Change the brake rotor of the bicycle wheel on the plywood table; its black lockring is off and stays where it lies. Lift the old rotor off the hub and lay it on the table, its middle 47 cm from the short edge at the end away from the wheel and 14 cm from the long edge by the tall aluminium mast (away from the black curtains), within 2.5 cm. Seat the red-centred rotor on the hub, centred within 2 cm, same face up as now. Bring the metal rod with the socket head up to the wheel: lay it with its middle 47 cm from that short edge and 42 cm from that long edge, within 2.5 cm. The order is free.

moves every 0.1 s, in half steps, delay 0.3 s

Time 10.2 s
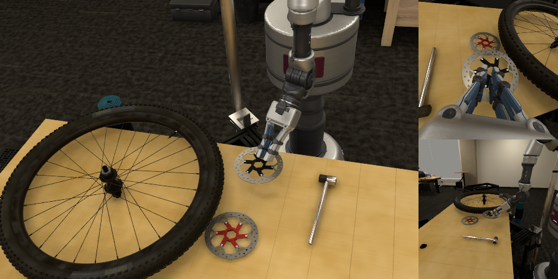C545 R515745464452566442423501564012e547622513

R517556501498502501500
R510540501
R503532501500502500510
R500520500
hold
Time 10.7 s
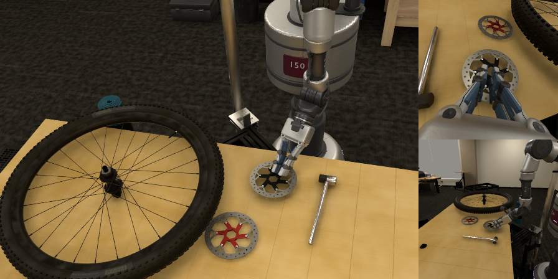C545 R522762465451565442423500564012e554638506

hold
hold
hold
R498486501
R497468499
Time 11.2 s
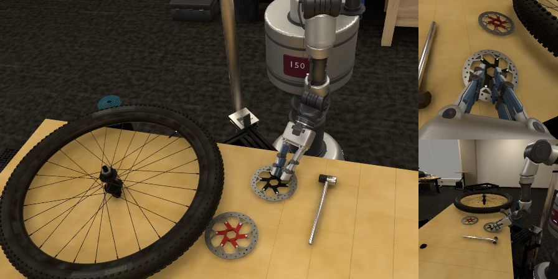C545 R522765465451565442424500565022e554641505

R490450488
R477446474
R456458450500496500500
R439474430500494500500
R431486421498492501500
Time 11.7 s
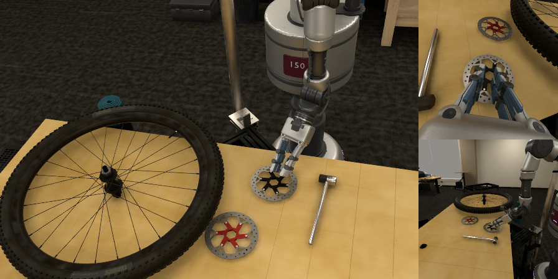C545 R520756462451566442424500565022e552633508

R433490419498492501500
R433490419498492501500
R430490419500494500500
R431490421500494500500
R432492422498492501500
